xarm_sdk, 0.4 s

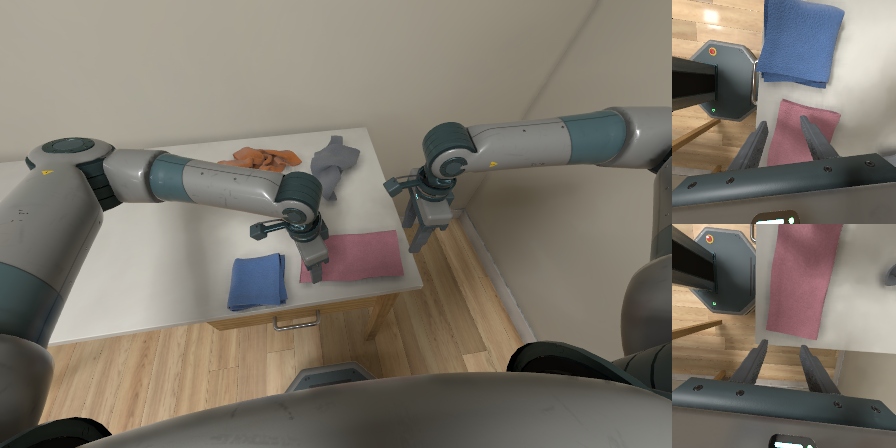R 439 -240 948, 0 0 -100, 100 -6 0, 60. L 419 9 894, 0 0 -100, 96 29 0, 60. Base. Head -8 55. Camera 127 -12 1490, 56 -8 -82, -14 -99 0
right.set_servo_cartesian([438.8, -240.1, 947.9, 179.9, 0.2, 86.8])
right.set_gripper_position(396)
left.set_servo_cartesian([418.8, 9.2, 894.0, -180.0, 0.0, 107.0])
left.set_gripper_position(401)
base.move(0.0, 0.0, 0.0)
head.move(-8.1, 55.0)

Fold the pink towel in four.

right.set_servo_cartesian([507.2, -243.9, 994.5, 179.9, 0.3, 86.8])
left.set_servo_cartesian([439.6, 2.9, 896.7, -180.0, -0.2, 127.7])
base.move(0.1, 0.1, 0.0)
